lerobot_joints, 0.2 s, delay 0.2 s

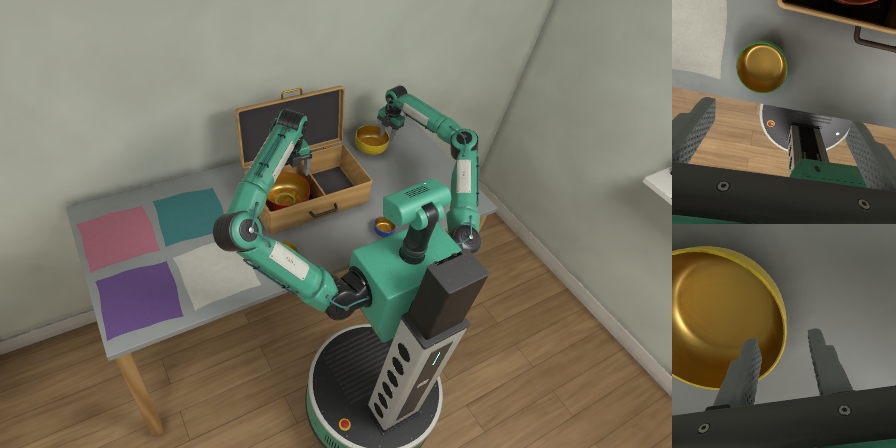R joints 113 37 -120 54 -66 88 -98, 748 -415 913, 0 1 -100, -94 -35 -1, 40. L joints 156 40 -118 98 139 -103 51, 447 226 1175, 0 0 -100, 0 -100 0, 110. Torso joints 443. Base. Camera -589 790 2293, 53 -40 -75, -50 -86 11
{"right_j1.pos": 113.4, "right_j2.pos": 37.0, "right_j3.pos": -120.2, "right_j4.pos": 54.3, "right_j5.pos": -65.7, "right_j6.pos": 88.2, "right_j7.pos": -98.1, "right_grip.pos": 36, "left_j1.pos": 155.8, "left_j2.pos": 40.4, "left_j3.pos": -118.0, "left_j4.pos": 98.3, "left_j5.pos": 138.9, "left_j6.pos": -102.9, "left_j7.pos": 51.2, "left_grip.pos": 100, "t1.pos": 442.5, "forward.pos": 0.0, "left.pos": 0.0, "turn_left.pos": 0.0}

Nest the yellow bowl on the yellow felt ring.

{"right_j1.pos": 113.4, "right_j2.pos": 37.6, "right_j3.pos": -120.1, "right_j4.pos": 55.4, "right_j5.pos": -66.0, "right_j6.pos": 87.4, "right_j7.pos": -97.7, "right_grip.pos": 33, "left_j1.pos": 155.8, "left_j2.pos": 40.4, "left_j3.pos": -118.0, "left_j4.pos": 98.3, "left_j5.pos": 138.9, "left_j6.pos": -102.9, "left_j7.pos": 51.2, "left_grip.pos": 100, "t1.pos": 442.5, "forward.pos": 0.0, "left.pos": 0.0, "turn_left.pos": 0.0}
